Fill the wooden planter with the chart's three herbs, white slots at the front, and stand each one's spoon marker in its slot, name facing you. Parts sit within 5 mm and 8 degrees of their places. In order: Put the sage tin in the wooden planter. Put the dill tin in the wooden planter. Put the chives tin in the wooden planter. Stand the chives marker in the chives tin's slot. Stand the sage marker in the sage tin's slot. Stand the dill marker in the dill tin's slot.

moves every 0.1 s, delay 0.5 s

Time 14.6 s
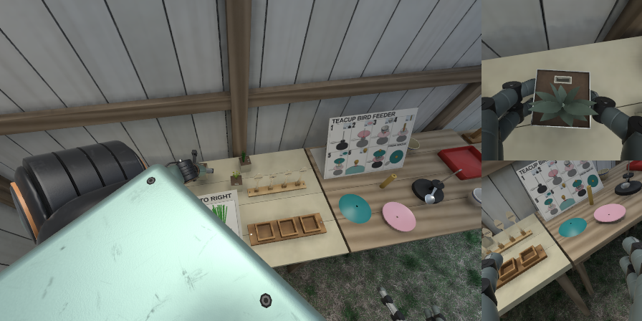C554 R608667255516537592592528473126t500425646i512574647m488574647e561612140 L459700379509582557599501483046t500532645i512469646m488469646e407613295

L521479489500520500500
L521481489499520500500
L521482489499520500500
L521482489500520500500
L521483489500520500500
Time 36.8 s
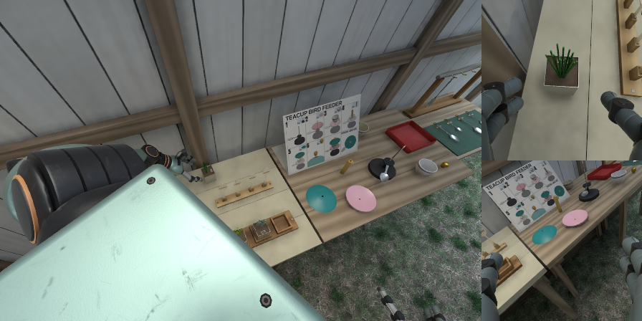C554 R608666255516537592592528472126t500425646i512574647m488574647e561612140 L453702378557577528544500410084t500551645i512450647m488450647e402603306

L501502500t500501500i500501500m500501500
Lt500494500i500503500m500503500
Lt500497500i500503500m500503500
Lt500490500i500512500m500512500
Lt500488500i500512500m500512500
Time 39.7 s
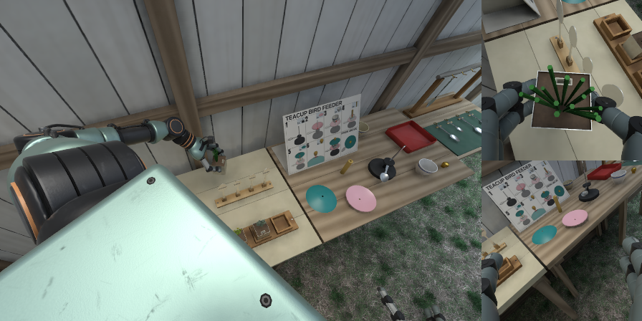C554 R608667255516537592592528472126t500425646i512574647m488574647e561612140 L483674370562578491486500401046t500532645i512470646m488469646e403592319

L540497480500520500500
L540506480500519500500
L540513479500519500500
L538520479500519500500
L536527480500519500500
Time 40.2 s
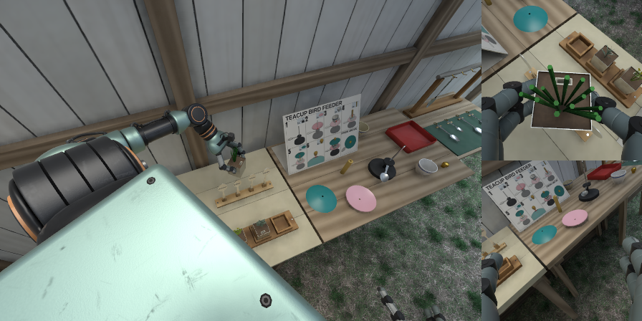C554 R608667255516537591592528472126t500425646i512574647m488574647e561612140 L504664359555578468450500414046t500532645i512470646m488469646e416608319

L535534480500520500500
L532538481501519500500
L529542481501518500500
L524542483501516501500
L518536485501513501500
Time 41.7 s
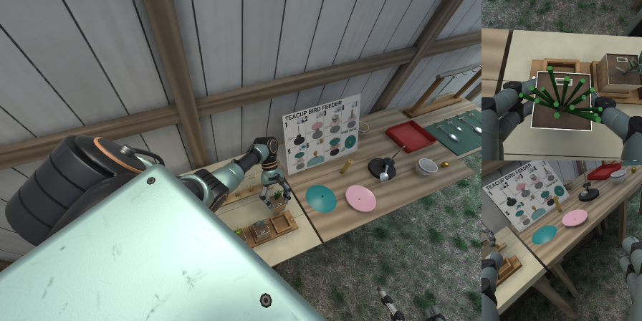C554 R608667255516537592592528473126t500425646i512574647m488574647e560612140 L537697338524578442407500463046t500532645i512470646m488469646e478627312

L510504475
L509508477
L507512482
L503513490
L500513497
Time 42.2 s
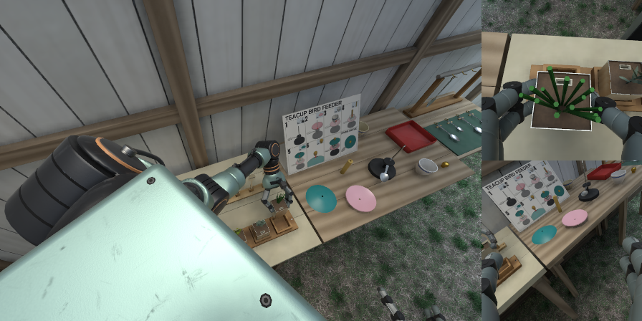C554 R608667255516537592592529472126t500425646i512574647m488574647e560612140 L540699332523578442407500462046t500532645i512470646m488469646e478629307

L499513500
L499513500
L499511500
L499508499
L499504499
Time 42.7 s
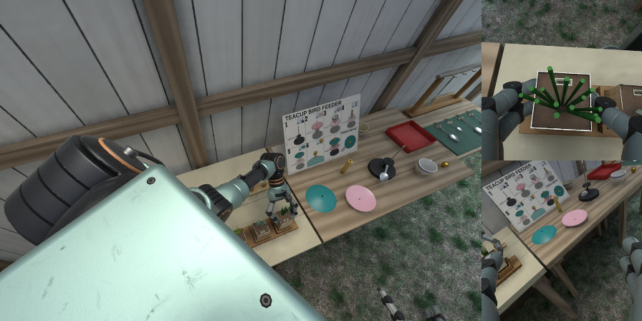C554 R608667255516537592592529472126t500425646i512574647m488574647e560612140 L543705325523578442407500462046t500532645i512470646m488469646e481630304

hold
hold
L499499500t500480494i500516496m500516496
Lt500493499i500505499m500505499
Lt500501500i500499500m500499500
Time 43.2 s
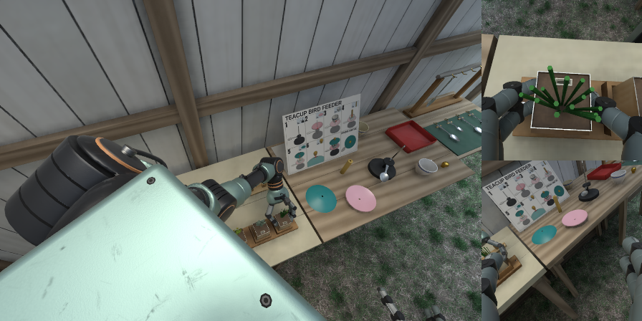C554 R608667255516537592592529472126t500425646i512574647m488574647e560612140 L543711325524578442407500463046t500532645i512470646m488469646e483628306

Lt500502500i500498500m500498500
L499498500t500503500i500497500m500497500
L499497501t500503500i500496500m500496500
L496490506t500508500i500491500m500492500
L494482513t500506500
L492476518
L491474520499498500500t500499500i500501500m500501500
L491470522499493499500t500494500i500505500m500505500
L490468525499488499500t500496500i500503500m500503500
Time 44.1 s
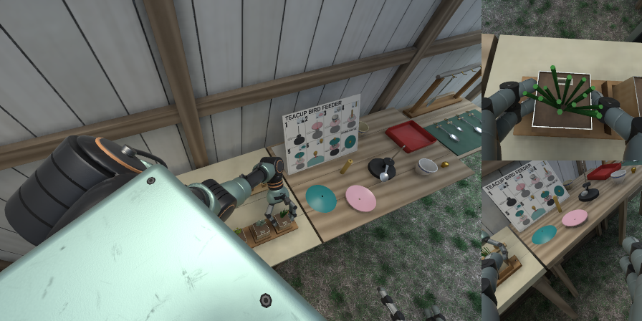C554 R608667255516537592592529472126t500425646i512574647m488574647e560612140 L543709326524578442407500462057t500538645i512464646m488464646e482628306

L491469523499487500500t500490500i500510500m500510500
L492472521499488500500
L494478517500490499500t500497500i500503500m500503500
L495483513500492499500t500488498i500509499m500509499
L498490507t500498500i500501500m500501500
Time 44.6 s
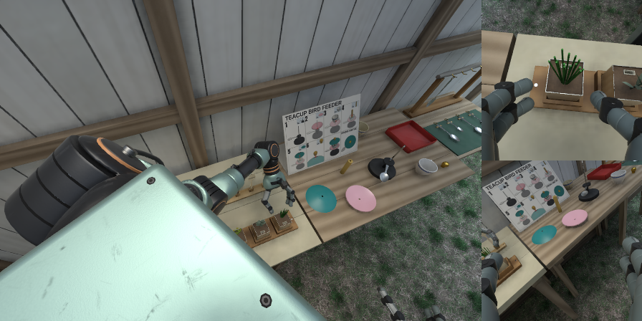C554 R608667255516537592592529473126t500425646i512574647m488574647e560612140 L538693339531577445412500452057t500538645i512463646m488463646e474629309

L499495502500498500500t500490498i500508499m500508499
Lt500502501i500501501m500500501
hold
hold
Li500499500m500499500 B501496506
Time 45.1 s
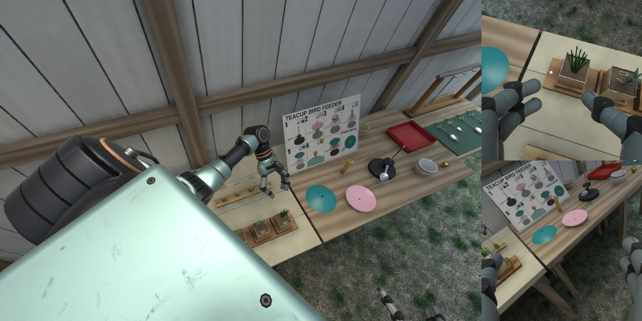C554 R608667255516537592592529473126t500425646i512574647m488574647e560612140 L537685346538577449420501440036t500526644i512472646m488473646e467628312

B503489517
B505480531
B507472542
B509464554
B511458563
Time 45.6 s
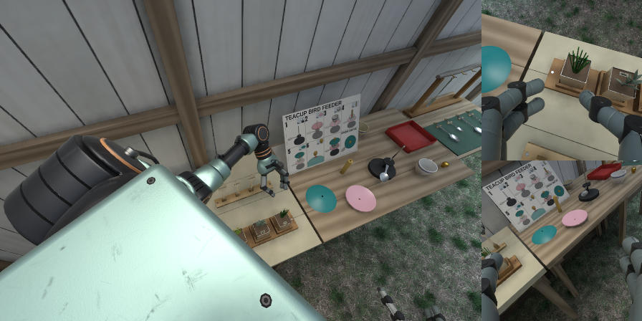C554 R608667255516537592592528472126t500425646i512574647m488574647e560612140 L537684346539577449420500440037t500528645i512473647m488473647e467629312

B512455569
B513451575
B514449579
B515449579
B515450578
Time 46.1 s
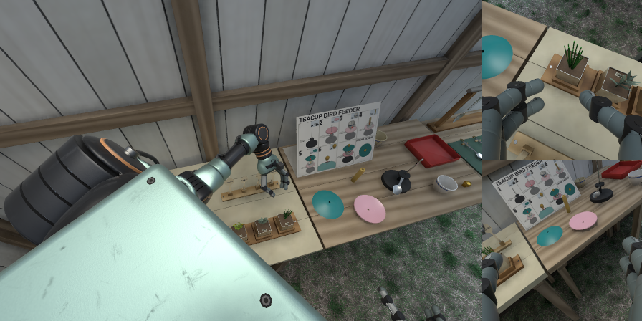C554 R608667255516537591592528472126t500425646i512574647m488574647e561612140 L537684346539577449420500440038t500528645i512473647m488473647e467629312

B514452575
L499500501 B513454571
B511459563
B509466553
B507472544
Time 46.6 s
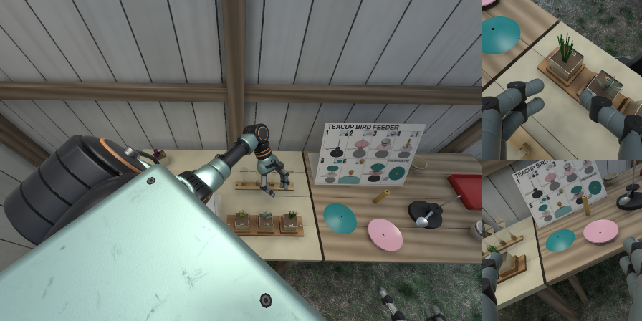C554 R608667255516537592592529473126t500425646i512574647m488574647e560612140 L536684346539577449420500440038t500528645i512473647m488473647e467629313

B504480530
B502489517
hold
hold
hold
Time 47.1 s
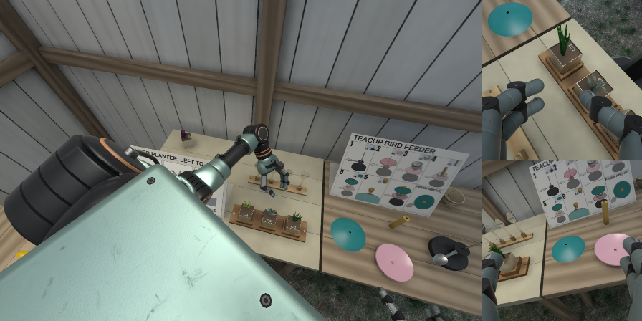C554 R608667255516537592592529473126t500425646i512574647m488574647e559612140 L536684346538577449420500440038t500528645i512473647m488473647e466628313

hold
hold
hold
hold
hold
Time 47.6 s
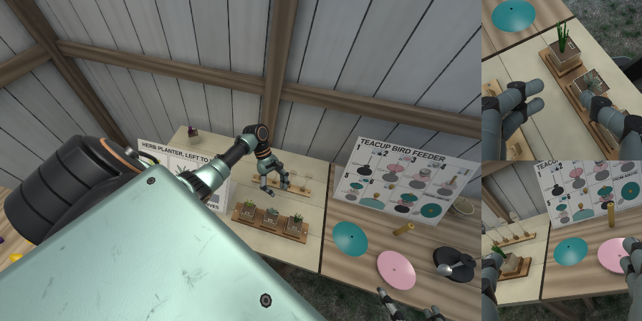C554 R608666255516537592592528472126t500425646i512574647m488574647e560612139 L537685346539577449420500440038t500528645i512473647m488473647e467629312

hold
L493497508500496500500
L488494516500492499500
L483490526500488499500
L480487531500485499500
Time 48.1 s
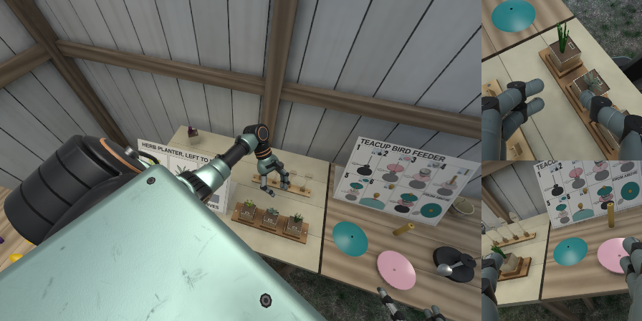C554 R608667255516537592592529473126t500425646i512574647m488574647e560612140 L536684346539577449420500440038t500528645i512473647m488473647e467629312

L478484536500483498500
L478483537500483498500
L479484538500483498500
L481487537500483499500
L481497534499483499500
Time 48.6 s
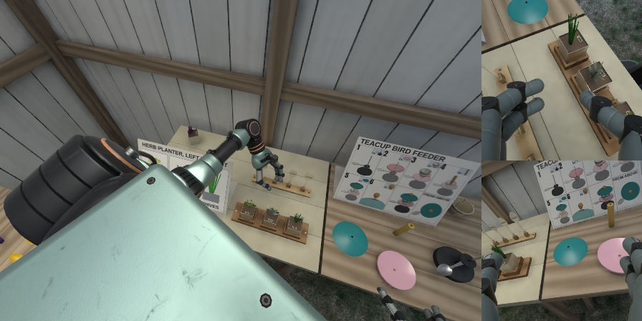C554 R608667255516537592592529473126t500425646i512574647m488574647e560612140 L531681356547577456431501428038t500528645i512473647m488473647e458627316

L481506529498485499500
L483511522498488499500
L488510515499491499500
L494506507500495500500
hold
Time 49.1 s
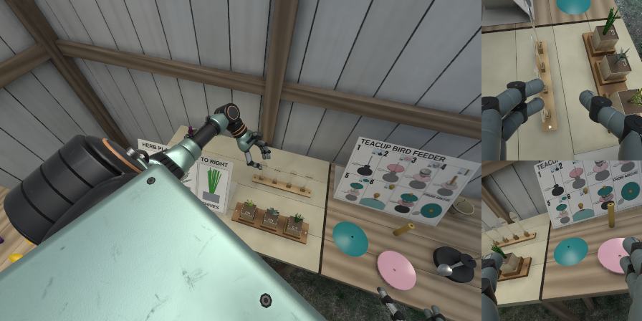C554 R608667255516537592592529473126t500425646i512574647m488574647e560612140 L520675377561575474459501409038t500528645i512473647m488473647e447621323

L499499499
hold
hold
hold
L507506496t500498500i500502500m500502500
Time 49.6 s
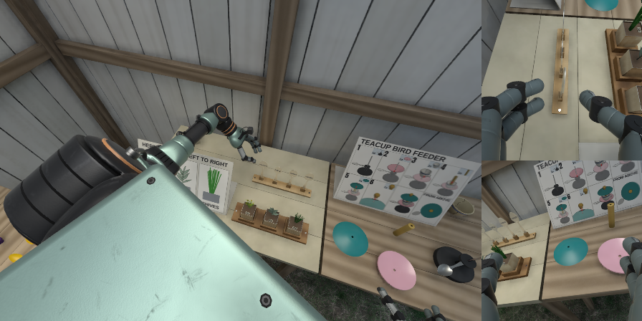C554 R608667255516537591592528472126t500425646i512574647m488574647e560612140 L516679383564574479469500405038t500528645i512473647m488473647e445619325

L514513494t500494499i500505499m500505499
L518517492t500495500i500505500m500505500
L517517493t500495500i500505500m500505500
L514515494t500496500i500504500m500504500
L511511496t500496500i500505500m500505500
L505507497t500497499i500503499m500503499
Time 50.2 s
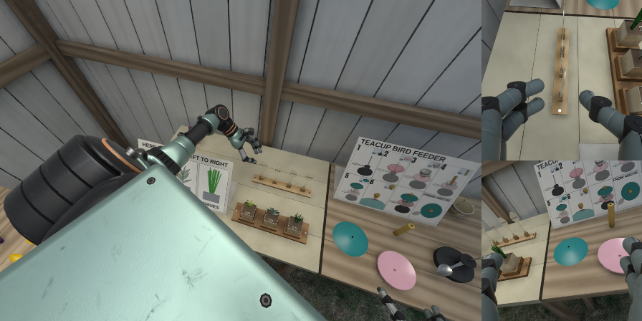C554 R608667255516537591592528472126t500425646i512574647m488574647e561612140 L518682382564574479469500405034t500526645i512474647m488475647e448620324

Lt500491497i500508498m500508498
L499499499t500499500i500501500m500501500
Lt500495499i500505499m500504499
Lt500499502i500502501m500502501
Li500503501
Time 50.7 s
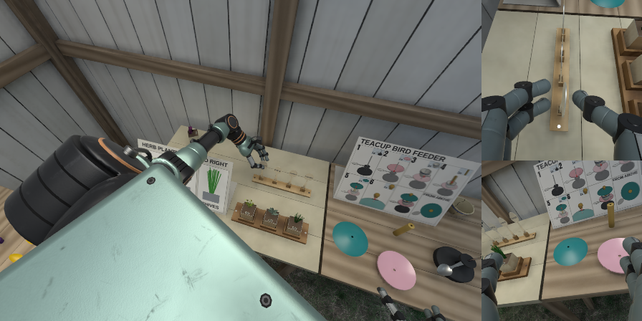C554 R608667255516537591592529472126t500425646i512574647m488574647e560612140 L525689380564574479469500405020t500519645i512482646m488482646e455622323

Lt500498501i500503501m500502501
Lt500496500i500504500m500504500
Lt500496500i500505500m500504500
Lt500496500i500505500m500504500
Lt500496500i500505500m500504500
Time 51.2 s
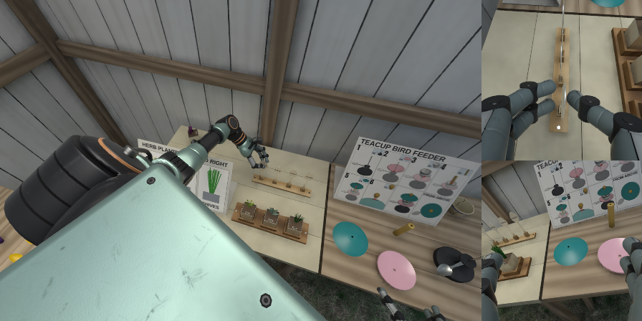C554 R608667255516537592592529472126t500425646i512574647m488574647e560612140 L525689380564574479469500405011t500514645i512486646m488486646e455622323

Lt500496500i500505500m500504500
Lt500498500m500505500
Lt500496498i500504498m500503499
Lt500486493i500510495m500510495
Lt500478487i500517491m500516491
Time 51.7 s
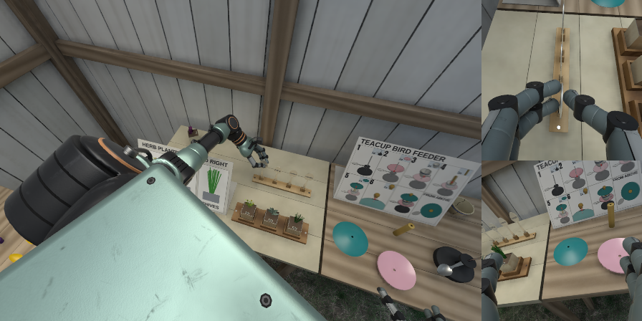C554 R608667255516537592592528472126t500425646i512574647m488574647e560612140 L525689380564574479469500405000t500509645i512492647m488491646e455622323

Lt500476485i500518490m500517490
Lt500477486i500519490m500517491
hold
hold
hold
hold
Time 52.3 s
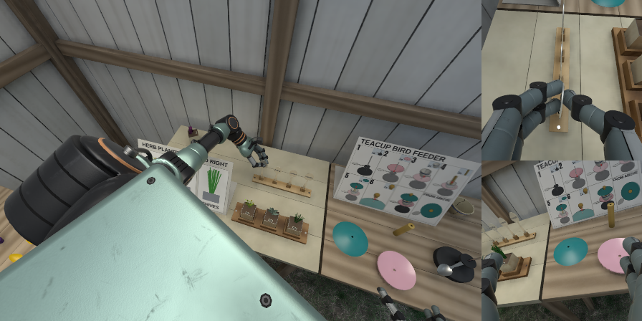C554 R608667255516537591592528472126t500425646i512574647m488574647e560612140 L525689380564574479469500405000t500507644i512495646m488494646e455622323

hold
L499487499
L500476497
L506468488500499500500
L514469477
L519474465500498500500
L522480455
L521486448499499499500
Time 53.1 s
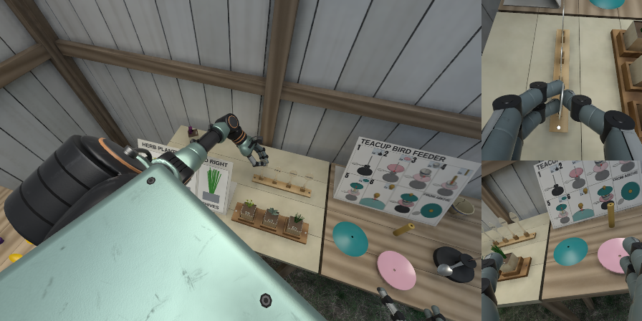C554 R608667255516537591592529472126t500425646i512574647m488574647e560612139 L525685379563575480469500405000t500506644i512495646m488493646e452622322

L518489446499499499500
L515492446
L513495445
L512497446
L513498445
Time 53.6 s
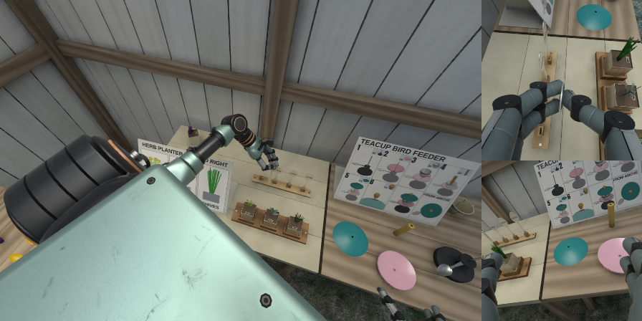C554 R608667255516537592592529473126t500425646i512574647m488574647e560612140 L535673361564575481472500404000t500506644i512495646m488494646e447628310

L515497447500502500500
L518497451500503500500
L521498466
L522498481499502500500
L513499494
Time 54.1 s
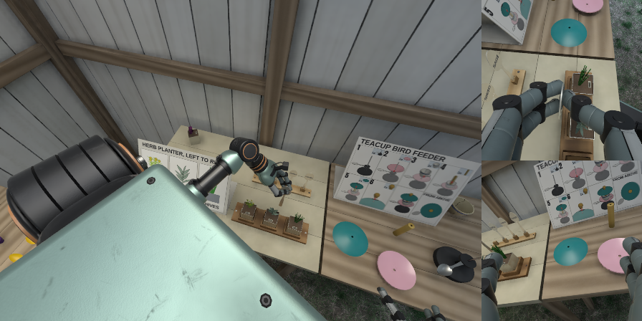C554 R608667255516537592592528472126t500425646i512574647m488574647e560612140 L542671332564574482473500404000t500506644i512495646m488494646e449635287

L503500500500501500500
hold
L498498500
hold
L499499499
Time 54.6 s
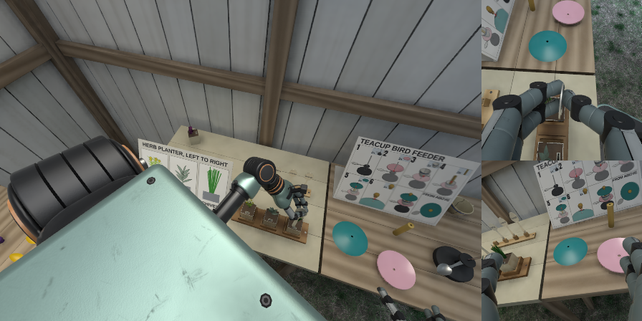C554 R608667255516537592592529472126t500425646i512574647m488574647e560612140 L552670318564574479469500405000t500506644i512495646m488494646e462637271

L500502499
L501504499
L502504499
L501504499
L500504499
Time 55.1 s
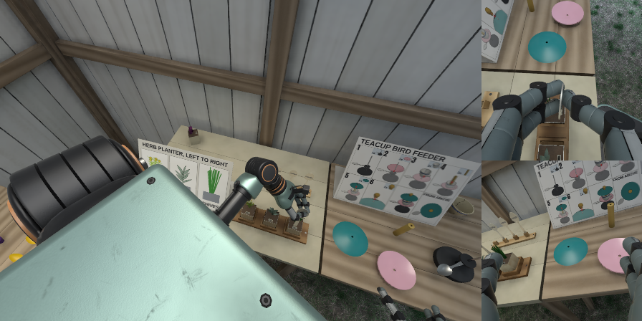C554 R608667255516537592592529473126t500425646i512574647m488574647e560612140 L552670317564574479469500405000t500506644i512495646m488494646e463637271

L499505499
L499505500
L499505500
L499505500
L498505499
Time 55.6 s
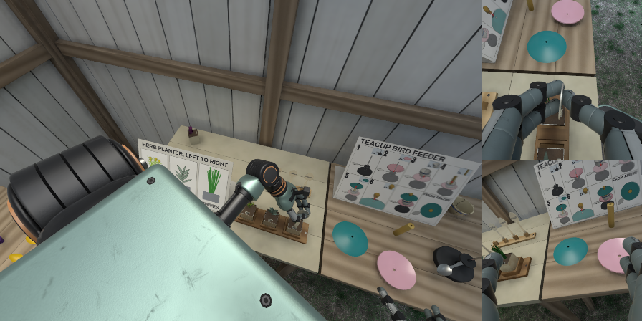C554 R608667255516537592592529473126t500425646i512574647m488574647e560612140 L553672317563574479469500405000t500506644i512495646m488494646e464637270

L498505499
L498505499
L498505499
L498505498
L499505499
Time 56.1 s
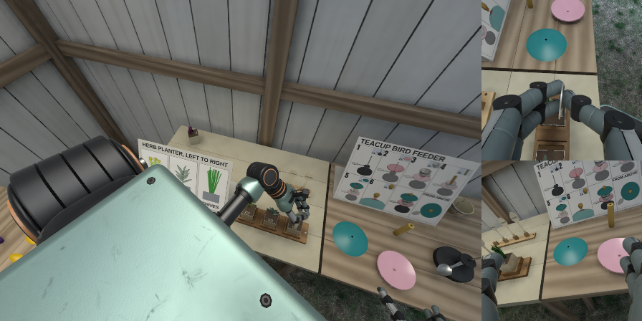C554 R608667255516537592592529473126t500425646i512574647m488574647e560612140 L553675317564574479469500405000t500506644i512495646m488494646e463637270

L499505499
L499505499
L498505499
L499505500
L499505500
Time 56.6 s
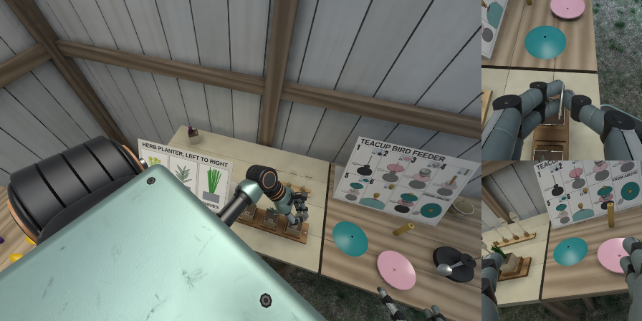C554 R608667255516537592592529473126t500425646i512574647m488574647e560612140 L553679316564574479469500405000t500506644i512495646m488493646e463637269

L499505500
L499505500
hold
hold
Lt500483491i500514493m500514494
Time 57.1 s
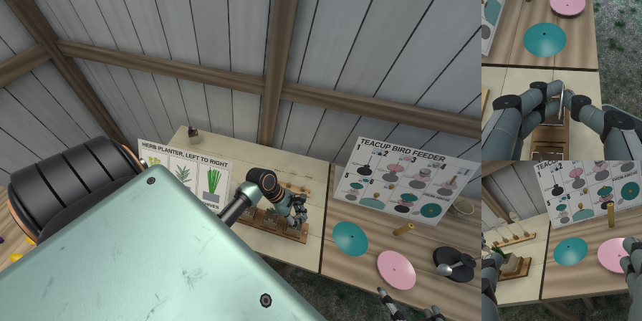C554 R608667255516537592592529473126t500425646i512574647m488574647e560612140 L553681316564574479469500405000t500506644i512495646m488493646e463637269

L499500499t500494497i500505498m500505498
Lt500501500i500499500m500499500
Lt500502500i500498500m500498500
L498500500t500503500i500497500m500497500
L497498501t500504500i500496500m500496500
L491489503t500513500i500487500m500488500
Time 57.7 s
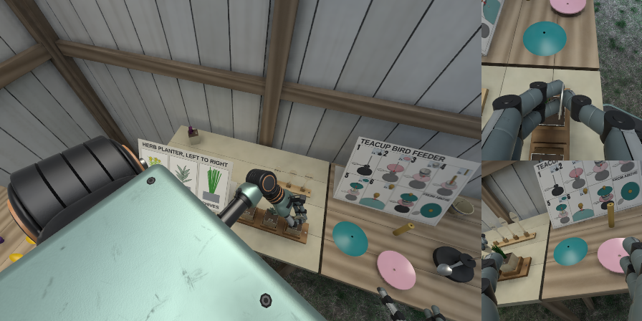C554 R608667255516537592592529473126t500425646i512574647m488574647e560612140 L553682316564574479469500405000t500507645i512494646m488493646e463637269

L483480507t500511500
L478476516500501499500
L480476527499502498500
L493481540t500503500i500496500m500497500
L508486550t500504500i500496500m500496500
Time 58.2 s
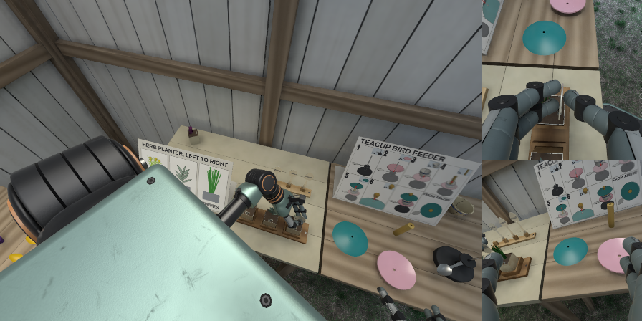C554 R608667255516537592592529472126t500425646i512574647m488574647e560612140 L552681317563574479469500405009t500514645i512488646m488487646e461637270

L519490553499499500500
L524494552499498500500t500504500i500497500m500497500
L525499549
L524503549500498501500t500503500i500497500m500497500
L523510548501498501500
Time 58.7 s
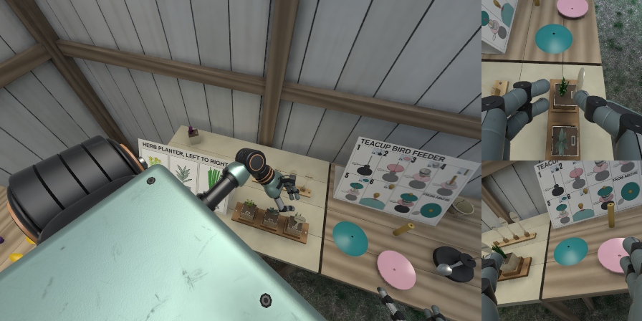C554 R608666255516537592592528473126t500425646i512574647m488574647e561612140 L547671333564573478467500406028t500523645i512478646m488478646e455636289

L520518543
L511523529502500500500
L503523515502501501500t500500501
L499516504
hold
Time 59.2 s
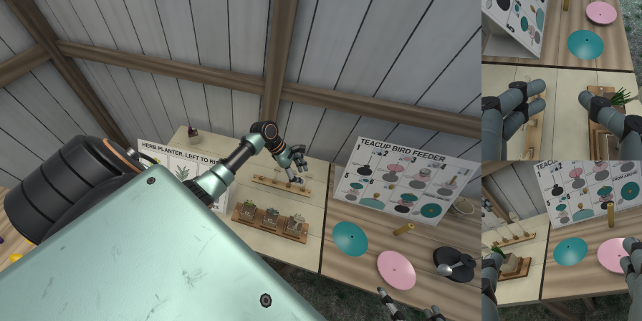C554 R608667255516537592592529472126t500425646i512574647m488574647e560612140 L560672359564573478470498405037t500528645i512474647m488474646e472629310

hold
hold
hold
hold
L499499501
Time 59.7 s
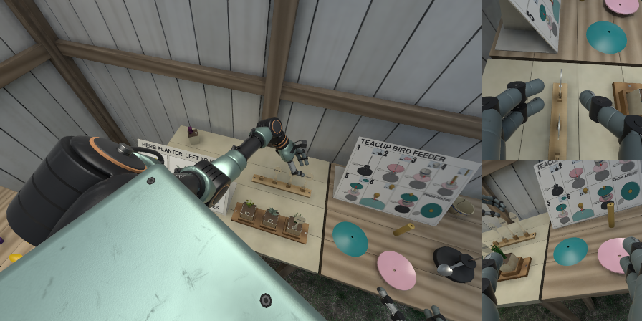C554 R608667255516537592592528472126t500425646i512574647m488574647e560612140 L563681367563574479469499405038t500528646i512473647m488473646e479624317

L499499501
hold
hold
L505506497501500499500t500497500i500503500m500503500
L512514494t500495499
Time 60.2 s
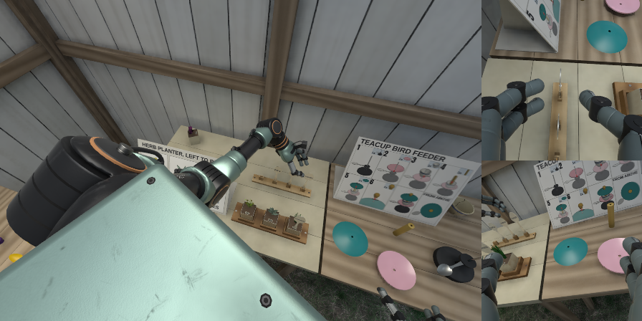C554 R608667255516537592592529472126t500425646i512574647m488574647e560612140 L563681368563574479469499405038t500528646i512473647m488473646e479624317

L515517492t500496500i500503500
L515516493t500495500i500505500m500504500
L513514494t500495500i500505500m500504500
L510512495t500495500i500505500m500504500
L505506498i500505500m500504500
Lt500499500i500501500m500502500
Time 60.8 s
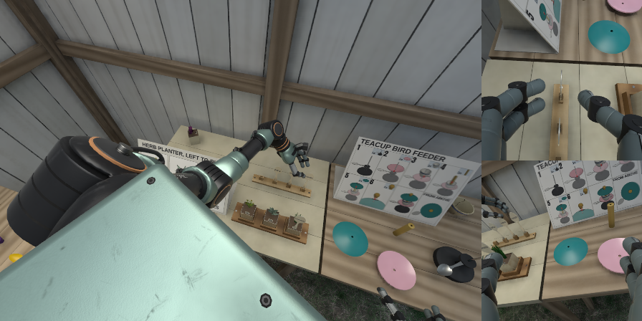C554 R608667255516537592592528472126t500425646i512574647m488574647e560612140 L566685366564574479469500405032t500525645i512475647m488475646e483622317

Lt500495498i500504499m500503499
Lt500497500i500503500m500502500
Lt500496500i500504500m500504500
Lt500497501i500504501m500503501
Lt500496500i500504500m500504500
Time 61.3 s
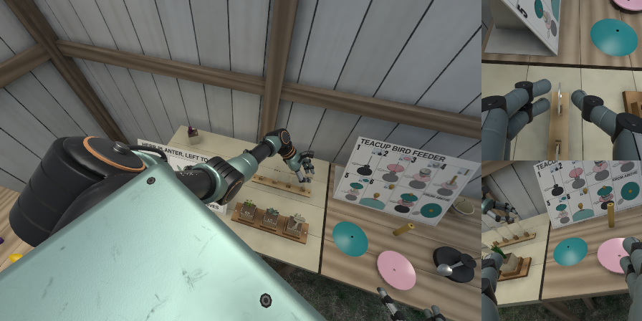C554 R608667255516537592592529472126t500425646i512574647m488574647e560612140 L572691365564574479469500405020t500519645i512482647m488481646e488620318

Lt500496500i500505500m500504500
Lt500495500i500506500m500505500
Lt500496500i500505500m500504500
Lt500496500i500505500m500504500
Lt500496500i500505500m500505500
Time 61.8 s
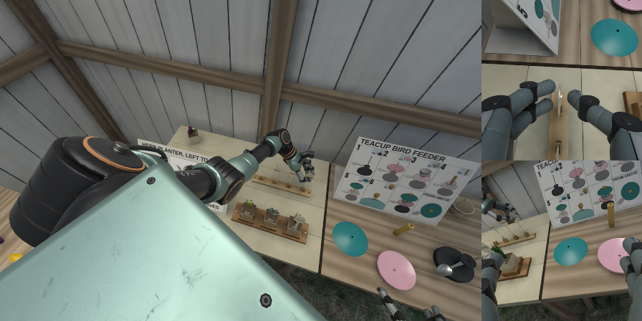C554 R608667255516537592592529472126t500425646i512574647m488574647e560612140 L572691365564574479469500405010t500513645i512487647m488485646e488620318

Lt500501500i500501499
Lt500501500i500500499m500505500
Lt500493497i500506497m500504498
Lt500483492i500513495m500509495
Lt500475486i500520491m500515492
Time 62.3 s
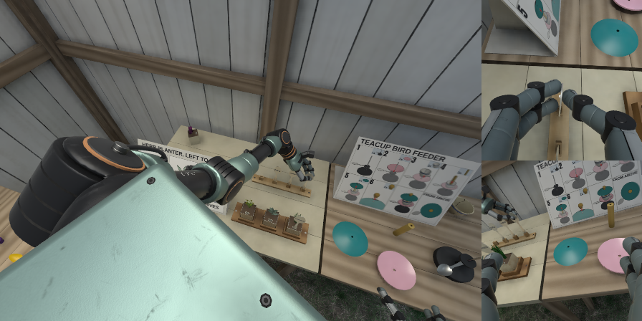C554 R608667255516537592592529473126t500425646i512574647m488574647e560612140 L572691365564574479469500405000t500508646i512493647m488491647e488620318

Lt500475485i500520490m500517491
L499499499
hold
hold
L498487499
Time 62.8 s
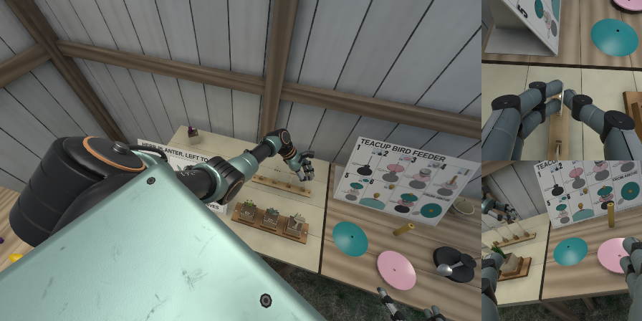C554 R608667255516537592592529472126t500425646i512574647m488574647e560612140 L572691365564574479469500405000t500507645i512494646m488493646e488620318

L496475498
L486470492
L474471483
L465478470
L463485460
L465490454
L467492452
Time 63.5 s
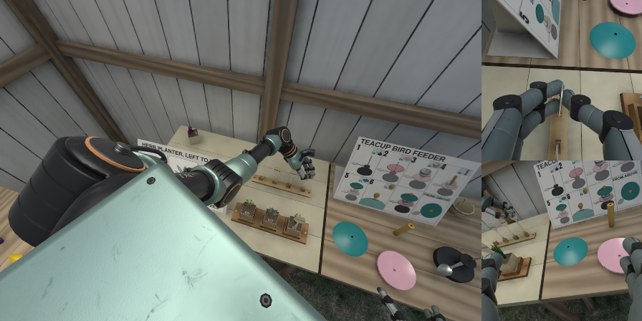C554 R608667255516537592592529473126t500425646i512574647m488574647e560612139 L571685364564574480469501405000t500506645i512494646m488493646e483624314

L468493451
L467493452
L463492458
L460492466
L463494482
